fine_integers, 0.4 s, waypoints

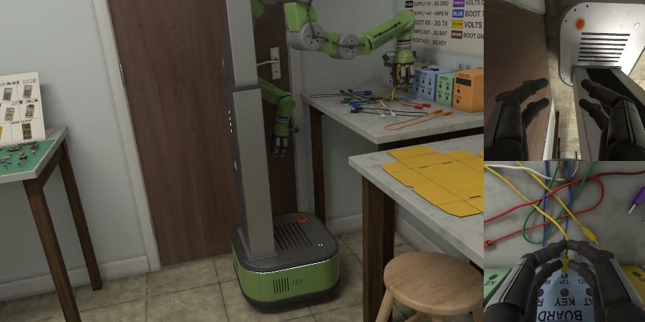R 553 -74 906, 0 0 -100, -1 100 0, 0, tips 19 -1 145, 18 9 146, -18 11 146, -18 -10 145. L 56 192 600, -25 0 -97, 0 -100 0, 50, tips 18 33 146, 18 -33 146, -18 -33 146, -18 33 146. Base. Camera -407 -1714 1305, 14 93 -35, 98 -19 -10
55268,-7386,90642,-100,31405,27,0,1855,-61,14530,1842,901,14573,-1842,1135,14572,-1842,-987,14534,5613,19204,59979,-31164,-15,3936,4997,1842,3310,14636,1842,-3287,14640,-1842,-3287,14640,-1842,3286,14639,0,0,0

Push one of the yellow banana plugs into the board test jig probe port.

56296,-7609,89155,-820,31404,18,0,1862,2486,12719,1842,-2978,11828,-1842,-2869,11822,-1842,2883,11941,5594,19204,59981,-31163,-16,3924,5036,1842,3289,14632,1842,-3258,14696,-1842,-3257,14696,-1842,3258,14695,15,1,0
